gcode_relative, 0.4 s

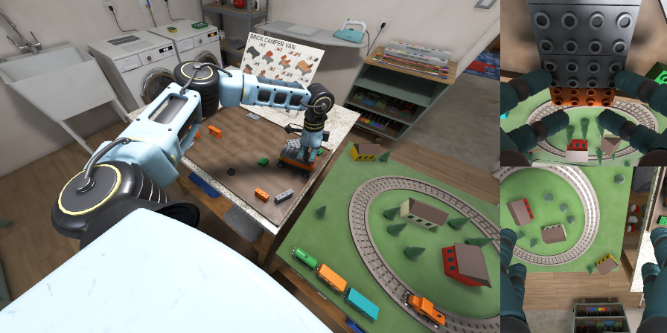R 540 -168 1302, 0 0 -100, 0 100 0, 112, tips 19 -66 131, 19 66 131, -19 66 131, -19 -66 131. L 543 136 947, 3 -18 -98, 98 22 -1, 47, tips 19 31 115, 19 -32 115, -19 -20 109, -19 21 111. Base. Head 40 53. Camera 103 46 1409, 47 39 -79, 64 -76 0

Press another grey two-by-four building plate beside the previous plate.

T1 G91 G1 X2.5 Y0.9 Z-0.6
T2 G91 G1 X-0.1 Y0.1 Z13.4 A0.0 B0.0 C0.0 S31.8
T2 M100 (index) 0.0 -0.5 1.5
